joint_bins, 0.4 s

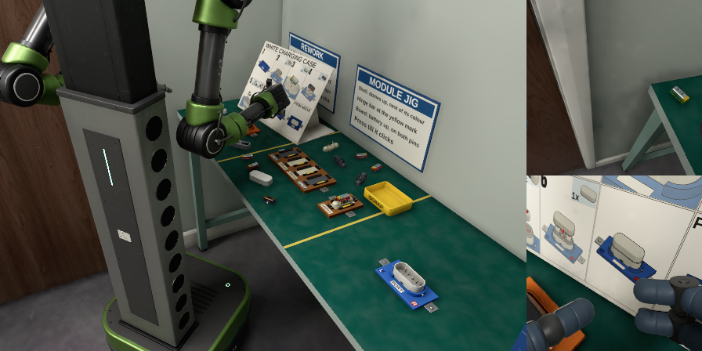R joints 9 -24 118 60 -68 41, 476 -160 905, 81 12 -57, 15 -99 0, 26, tips 0 -22 129, 12 21 131, -12 21 131. L joints 1 -58 140 30 -21 81, 304 268 958, 67 47 -57, 58 -82 0, 126, tips 0 75 145, 12 -74 147, -12 -74 147. Torso joints 661. Base. Camera -815 -770 1551, 75 37 -55, 45 -89 1

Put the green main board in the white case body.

128 128 131 127 126 131 53 128 128 128 128 128 128 128 128 128 128 127 131 126 126 130 255 128 128 128 128 128 128 128 128 128 121 128 128 128
